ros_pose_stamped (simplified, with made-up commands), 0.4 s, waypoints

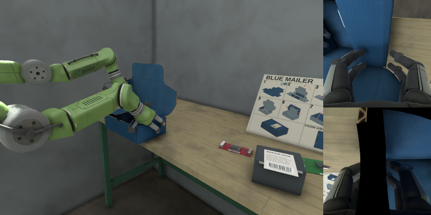R 663 -83 843, 71 9 -69, -12 99 0, 3, tips 18 -11 143, 18 8 140, -18 7 144, -18 -11 144. L 646 143 899, 27 -22 -94, -4 97 -23, 55, tips 18 36 146, 18 -35 147, -18 -35 147, -18 35 147. Base. Camera 169 -699 1165, 62 74 -28, 77 -64 1
right_pose: {position: {x: 0.6625, y: -0.0832, z: 0.8432}, orientation: {x: -0.057, y: 0.919, z: 0.023, w: 0.390}}
right_gripper: {position: 0.0032}
right_thumb: {thumb_x: 0.0184, thumb_y: -0.0110, thumb_z: 0.1433}
right_index: {index_x: 0.0184, index_y: 0.0082, index_z: 0.1401}
right_middle: {middle_x: -0.0184, middle_y: 0.0073, middle_z: 0.1440}
right_ring: {ring_x: -0.0184, ring_y: -0.0113, ring_z: 0.1439}
left_pose: {position: {x: 0.6463, y: 0.1426, z: 0.8986}, orientation: {x: -0.036, y: 0.984, z: -0.114, w: 0.132}}
left_gripper: {position: 0.0550}
left_thumb: {thumb_x: 0.0185, thumb_y: 0.0356, thumb_z: 0.1465}
left_index: {index_x: 0.0184, index_y: -0.0354, index_z: 0.1467}
left_middle: {middle_x: -0.0184, middle_y: -0.0350, middle_z: 0.1465}
left_ring: {ring_x: -0.0184, ring_y: 0.0353, ring_z: 0.1468}
base: {forward: 0.0000, left: 0.0000, turn_left: 0.000}

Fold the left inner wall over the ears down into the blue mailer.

right_pose: {position: {x: 0.6629, y: -0.0832, z: 0.8423}, orientation: {x: -0.056, y: 0.919, z: 0.025, w: 0.389}}
right_gripper: {position: 0.0000}
right_thumb: {thumb_x: 0.0184, thumb_y: 0.0056, thumb_z: 0.1349}
right_index: {index_x: 0.0184, index_y: -0.0153, index_z: 0.1244}
right_middle: {middle_x: -0.0184, middle_y: -0.0279, middle_z: 0.1185}
right_ring: {ring_x: -0.0184, ring_y: 0.0191, ring_z: 0.1264}
left_pose: {position: {x: 0.6463, y: 0.1445, z: 0.8727}, orientation: {x: -0.029, y: 0.979, z: -0.148, w: 0.136}}
left_gripper: {position: 0.0596}
left_thumb: {thumb_x: 0.0185, thumb_y: 0.0360, thumb_z: 0.1465}
left_index: {index_x: 0.0184, index_y: -0.0407, index_z: 0.1465}
left_middle: {middle_x: -0.0184, middle_y: -0.0350, middle_z: 0.1463}
left_ring: {ring_x: -0.0184, ring_y: 0.0350, ring_z: 0.1469}
base: {forward: 0.0000, left: -0.0001, turn_left: 0.000}
